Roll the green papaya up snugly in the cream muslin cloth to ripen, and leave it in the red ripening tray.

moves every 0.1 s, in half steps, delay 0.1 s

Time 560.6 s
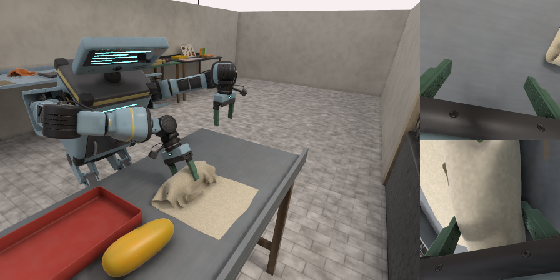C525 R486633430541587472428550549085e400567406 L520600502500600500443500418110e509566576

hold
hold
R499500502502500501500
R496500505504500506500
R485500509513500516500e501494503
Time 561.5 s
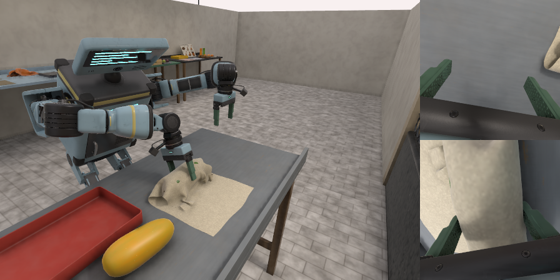C525 R481633434523596484421528555084e401567407 L520600502500600500443500418110e509566576

R443502541543500562500
R447500538542500559500
R452496536539500556500
R459498528530500546500
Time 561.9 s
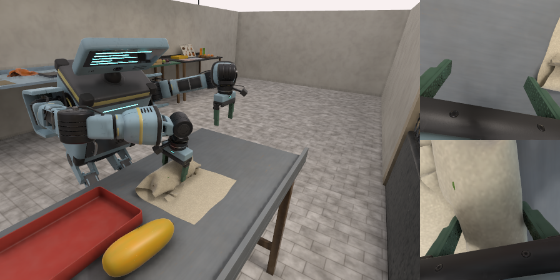C525 R469633442479597515421475555085e407574412 L520600502500600500443500418110e509566576

R469500521522500534500
R482500512513500521500
R491500507507500509519
R497500503503500503500
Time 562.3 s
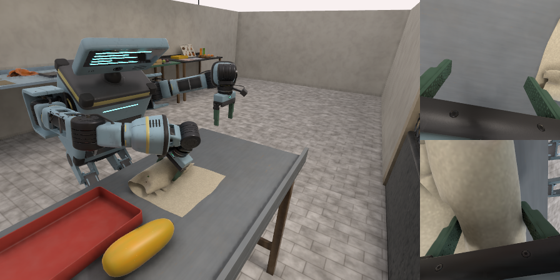C525 R463633446455584531431446548085e412580416 L520600502500600500443500418110e509566576

hold
hold
R501500498498500499500
R501500498493500491500
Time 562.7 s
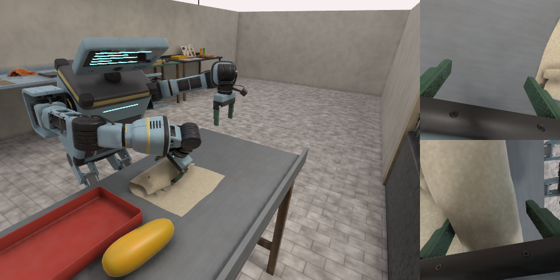C525 R462633447454583532432444547103e412581417 L520600502500600500443500418110e509566576

R503500497484500478500
R504498495474500460500
R507496494464500447500e451442457
R507496494458500441500
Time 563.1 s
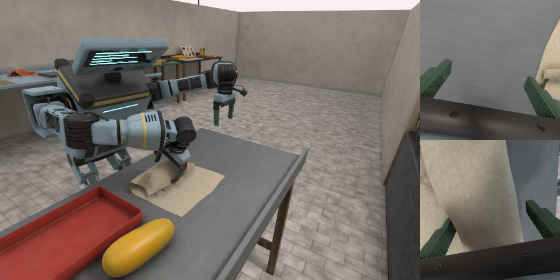C525 R463633446468592522424461553104e407576411 L520600502500600500443500418110e509566576

R507498494455500437500
R504506495455500437500
R507504494457500438500
R506504496468500449500
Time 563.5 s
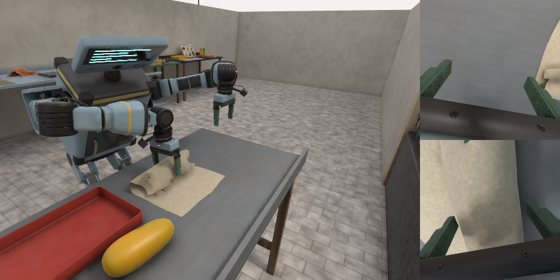C525 R465633445513599489419517556104e397564405 L520601502500600500443500418110e509565576

R505502498476500464467
R505500498487500479500
hold
R501500498498500499500
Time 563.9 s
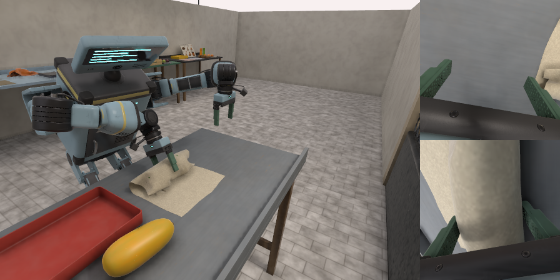C525 R465633444540587472429549550086e396562404 L520600502500600500443500418110e509565576

R500498500
R500498500501500503500
R500498500504500506500
R497498501512500518500
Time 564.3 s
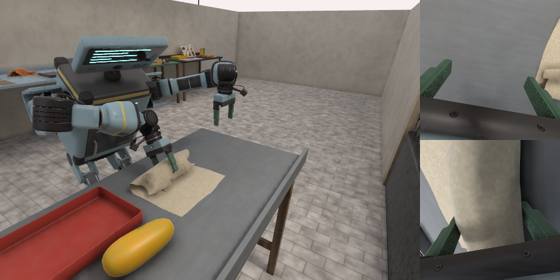C525 R466634444540587472428549550085e396562404 L520600502500600500443500418110e509565576

R497498503522500534500
R493500506535500550500
R491500507543500562500
R490500509548500566500
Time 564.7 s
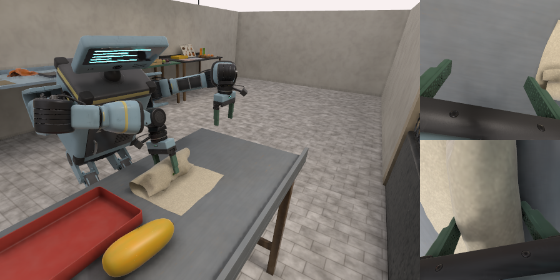C525 R465633445518597486420522556085e397564404 L520600502500600500443500418110e509565576

R491500511547500564500
R492498509543500558500
R493494506536500548500
R494496504525500537500
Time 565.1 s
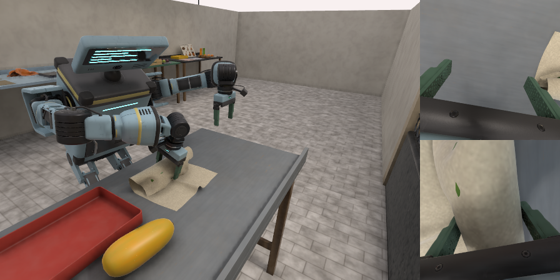C525 R463634446471594520423465554085e406574411 L520600502500600500443500418110e509565576

R497498503515500522500
R499498502507500509519
R500498500503500503500
hold
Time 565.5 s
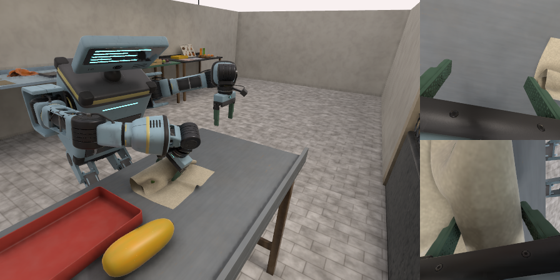C525 R462633447454583532432444548089e412579417 L520600502500600500443500418110e509565576

hold
R501502498495500496500
R501500498489500484500
R503498497480500472500
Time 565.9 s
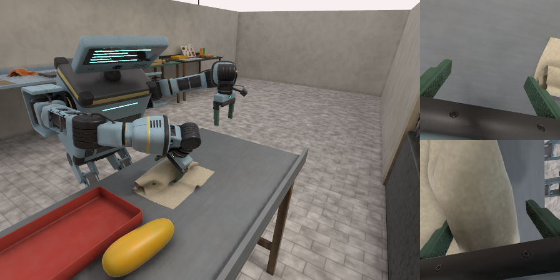C525 R462633447455584531432445548104e412579417 L520600502500600500443500418110e509565576

R507496494469500456500
R507496494461500444500e447440457 Le499500502
R505498493457500438500e446434464
R505500493455500437500e451444472
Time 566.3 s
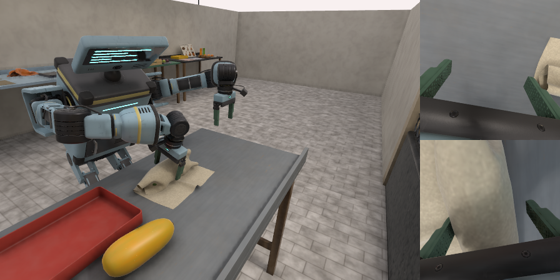C525 R464633445489599507419487557104e400566407 L520601502500600500443500418110e509565576

R506502496457500438500e465456485
R508504497460500441500
R505506498470500454500
R505502498480500470467
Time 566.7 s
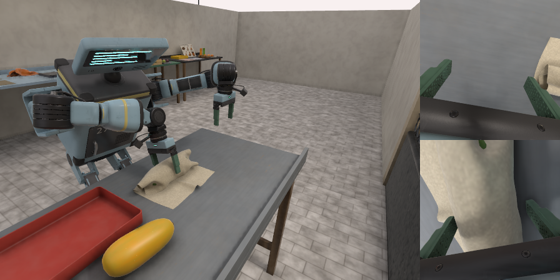C525 R465633445532592477425540552104e396559405 L520600502500600500443500418110e509566576

R503502497490500487500
hold
R498502499500500500500
hold
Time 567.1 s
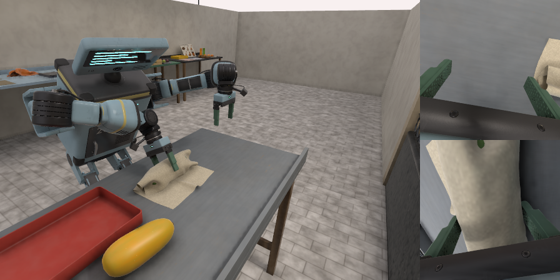C525 R466633444541587471429550549087e396559405 L520600502500600500443500418110e509566576

R500502500502500505500
R497502501508500512500
R497502503518500525500
R494502504526500540500
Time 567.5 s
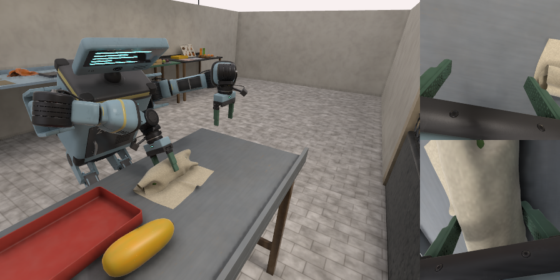C525 R466633444538589474427546551087e396559405 L520600502500600500443500418110e509566576

R491504505538500558500
R490504509547500568500
R489502510549498567500
R489500510547498564500
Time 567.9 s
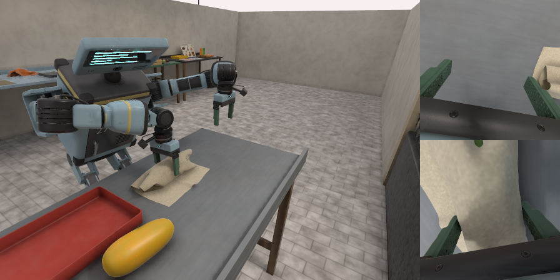C525 R464633445501600498418502558087e399565406 L520600502500600500443500418110e509566576

R492498509539498556500
R492500508534498547500
R493500506522500534500
R497502503512500518517
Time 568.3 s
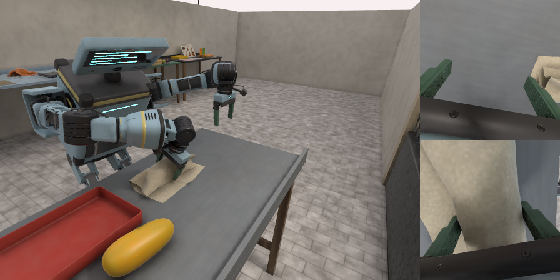C525 R463633446461588527427453550087e409576414 L520600502500600500443500418110e509566576

R497502503505500509500
hold
R500500500
hold
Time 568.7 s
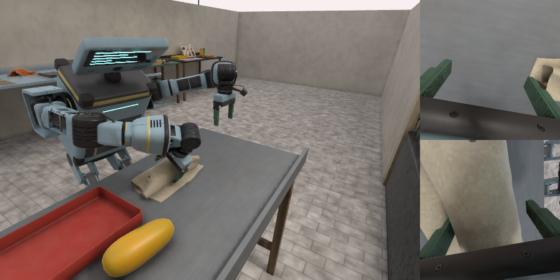C525 R462633447454583532432444548104e412579417 L520600502500600500443500418110e509566576

R501500498496500494500
R503502499489500484500
R503502497480500470500e468460469
R504500495471500457500
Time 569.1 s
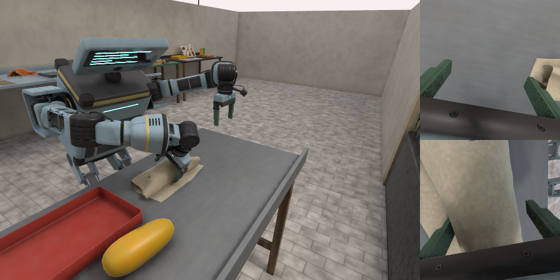C525 R463633447458586529429449549104e410577415 L520600502500600500443500418110e509566576

R507502494463500449500
R509508493461500444500
R509510493463500445500
R509510493465500450500
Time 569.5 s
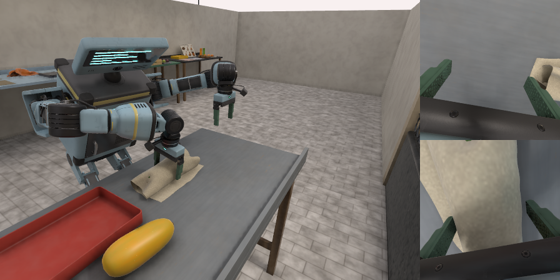C525 R464634445493600504418491557104e401566408 L520600502500600500443500418110e509565576

R507508494472500459500
R506506496481500472460
R503504497491500485460
R503502499498500495460
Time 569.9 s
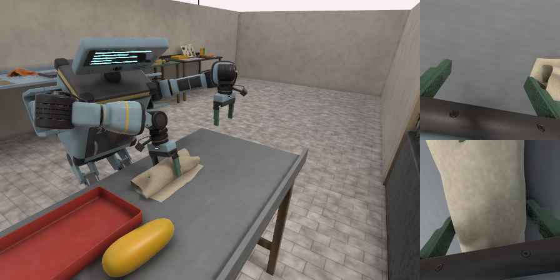C525 R466636444523596484421528555099e397560406 L520600502500600500443500418110e509565576

R500500500500500500490
R499500502499500502490
R499500502500500500490
hold
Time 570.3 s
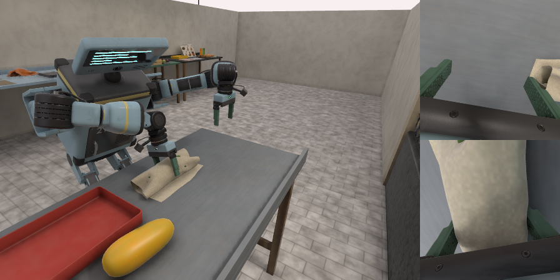C525 R466636444525595483422530555084e397560406 L520600502500600500443500418110e509565576

R500502500
hold
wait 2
R500492500
R503482499499500502500
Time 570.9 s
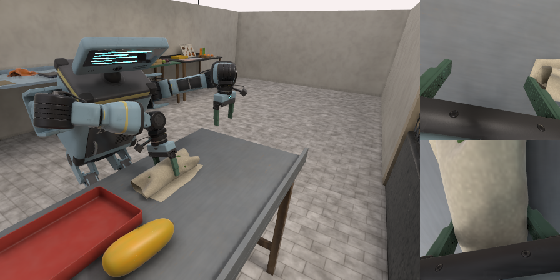C525 R466636444525595483422531555084e397560405 L520600502500600500443500418110e509565576

R507460494
R509440489
R510418482e481460503
R512406477e479456504
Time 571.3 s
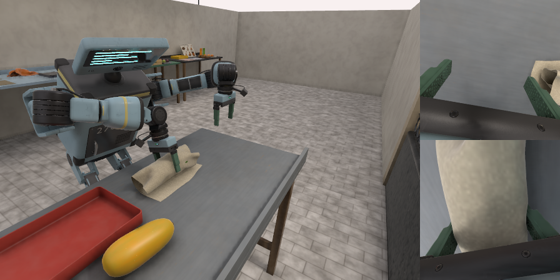C525 R467627442524595483422530554084e394555406 L520600502500600500443500418110e509566576

R513404464499498497500e474460500
R511410450
R507420433
R502432420
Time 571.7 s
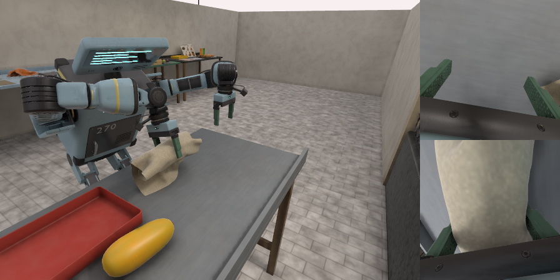C525 R470610435525595483421531554084e390549405 L520600502500600500443500418110e509565576

R495448406500500500500
R488460397
R481474394
R474484393e455512474
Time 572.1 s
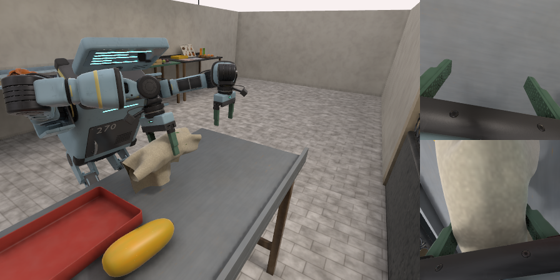C525 R469599415525595483421530554084e382549401 L520600502500600500443500418110e509565576

R471490391e454512476
R469492391e459514478
R469494391e462514482
R469496391500498500500e470514485
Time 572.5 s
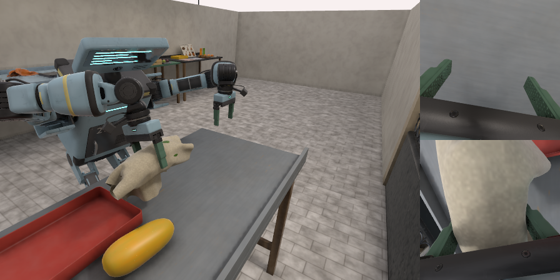C525 R463597392525595483421530554084e373552395 L520600502500600500443500418110e509565576

R468494392e475516487
R468496392e482516490
R470500398e488518493
R470506404e493514495
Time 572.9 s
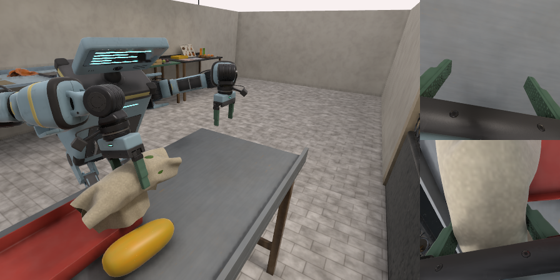C525 R456597368525595483421530553084e368556392 L520601502500600500443500418110e509565576

R470514413
R471520420499500497500
R474524428
R477522438
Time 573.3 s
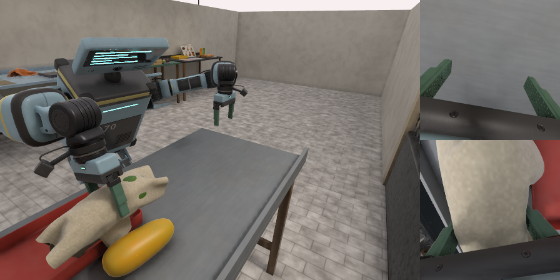C525 R450601348525595483421530553084e367560391 L520600502500600500443500418110e509565576

R483516458
R491508475
R496500489
hold
